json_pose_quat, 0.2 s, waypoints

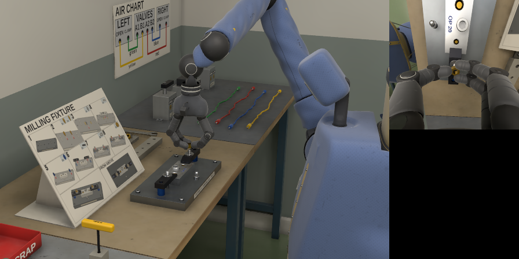R 509 -8 90, 0 1 -100, 99 -13 0, 4, tips 0 -16 159, 15 11 160, -15 11 160. Base. Camera 134 1724 766, 19 -92 -33, -98 -21 2
{"arm": {"position": [0.509, -0.008, 0.090], "rotation": [0.003, -0.752, -0.659, -0.001], "gripper": 0.004, "thumb": [0.000, -0.016, 0.159], "index": [0.015, 0.011, 0.160], "middle": [-0.015, 0.011, 0.160]}, "base": [0.000, 0.000, 0.000]}

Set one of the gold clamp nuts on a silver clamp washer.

{"arm": {"position": [0.508, -0.010, 0.078], "rotation": [0.001, -0.752, -0.659, -0.012], "gripper": 0.000, "thumb": [0.000, -0.012, 0.157], "index": [0.015, 0.008, 0.159], "middle": [-0.015, 0.008, 0.158]}}
